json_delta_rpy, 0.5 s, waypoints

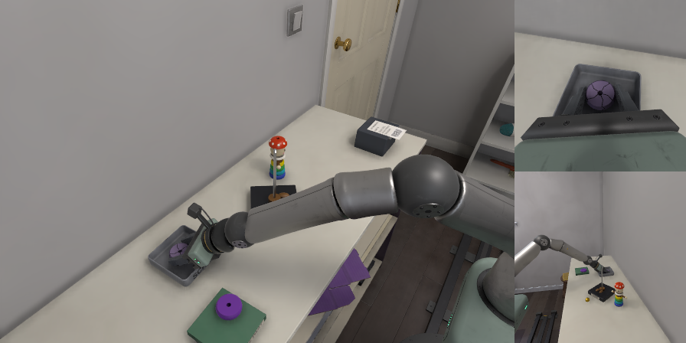R 736 393 22, 74 27 -62, 35 -94 0, 56. Camera 243 680 701, 49 -60 -63, -79 -62 -2

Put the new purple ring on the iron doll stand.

{"arm": {"position": {"x": 0.0, "y": -0.1, "z": 10.3}, "grip": 0.62}}
